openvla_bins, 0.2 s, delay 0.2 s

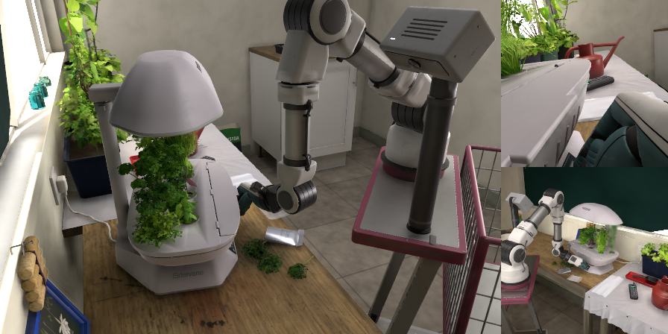R -63 119 1055, -70 62 35, -11 -57 81, 0, tips 21 45 80, 17 48 124, 6 43 74, -10 40 66. Camera 588, -3 -91 -42

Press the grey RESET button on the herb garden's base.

128 128 128 128 128 128 0 128 128 128 128 128 128 128 128 128 128 128 128
